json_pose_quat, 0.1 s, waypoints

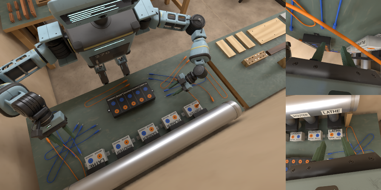R 528 -355 290, 61 10 -78, 16 -99 0, 46. L 470 271 79, -4 -77 -64, 99 -10 5, 46. Base. Camera 725 -95 935, -34 19 -92, 45 89 2
{"right": {"position": [0.528, -0.355, 0.290], "rotation": [0.027, -0.941, -0.078, -0.328], "gripper": 0.046}, "left": {"position": [0.470, 0.271, 0.079], "rotation": [0.303, 0.679, 0.599, -0.298], "gripper": 0.046}, "base": [0.000, 0.000, 0.000]}

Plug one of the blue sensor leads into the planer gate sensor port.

{"right": {"position": [0.528, -0.356, 0.290], "rotation": [0.027, -0.941, -0.076, -0.327]}, "left": {"position": [0.467, 0.268, 0.073], "rotation": [0.295, 0.660, 0.614, -0.317]}}
